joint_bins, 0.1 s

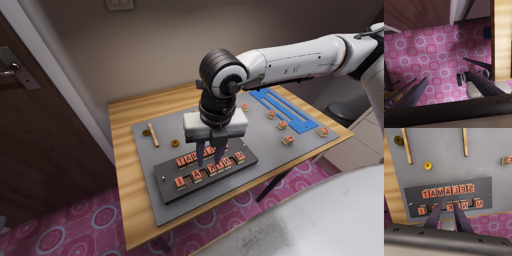R joints 99 50 -94 131 -84 88 97, 331 -174 81, 0 0 -100, -29 -96 0, 37. L joints 66 72 -46 123 96 -112 50, 350 330 140, 0 0 -100, 0 -100 0, 128. Torso joints 292. Base. Head -25 47. Camera 142 -34 461, 62 -29 -73, -42 -91 0

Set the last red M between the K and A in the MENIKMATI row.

128 143 127 124 127 131 140 74 128 128 128 128 128 128 128 255 128 128 128 128 128 128
